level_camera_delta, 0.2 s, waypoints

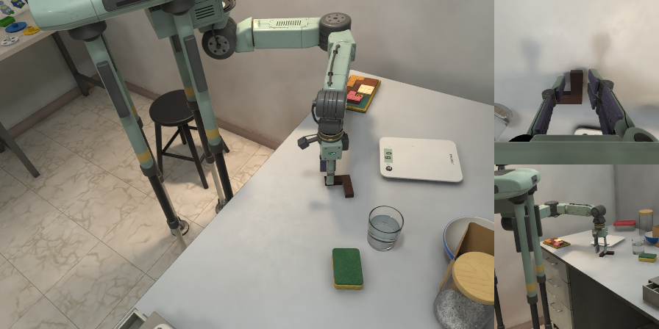R 136 827 746, 1 100 0, 2 0 100, 40. Base. Camera 872, -9 71 70, 99 12 0

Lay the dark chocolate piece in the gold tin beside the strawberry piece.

R500511500500500500500
